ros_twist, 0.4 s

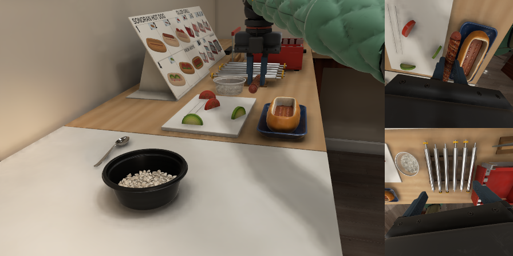R 588 -653 269, 0 0 -100, -17 -99 0, 110. L 673 -189 111, 0 0 -100, -92 39 -1, 21. Camera 898 631 323, -6 -92 -38, -100 8 -3

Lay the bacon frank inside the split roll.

right_twist: {linear: {x: 0.000, y: -0.001, z: 0.000}, angular: {x: 0.00, y: 0.00, z: 0.00}}
right_gripper: {position: 0.110}
left_twist: {linear: {x: -0.132, y: 0.104, z: -0.002}, angular: {x: 0.02, y: 0.00, z: 0.05}}
left_gripper: {position: 0.019}
